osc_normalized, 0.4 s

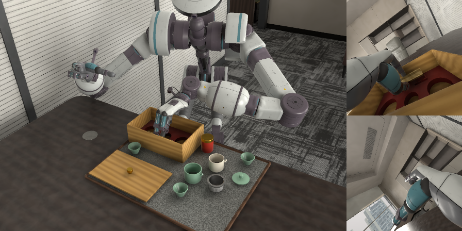R 706 -304 1149, 51 85 14, 75 -52 41, 119, tips 21 -14 152, 30 130 154, 6 130 155. L 659 -81 852, 48 -21 -85, -80 29 -52, 9, tips 21 -37 153, 23 -79 155, 9 -55 79. Camera 1836 263 1760, -81 -19 -55, -21 98 -4

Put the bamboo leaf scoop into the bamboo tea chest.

[0.000, 0.001, 0.000, 0.000, 0.000, 0.000, -1.00, 0.000, 0.000, 0.000, 0.000, 0.000, 0.000, 0.000, 0.000, 0.000, 0.000, 0.000, -0.046, 0.000, 0.000, 0.000, 1.00, 0.000, 0.000, 0.000, 0.000, 0.000, 0.000, 0.000, -0.006, -0.006]
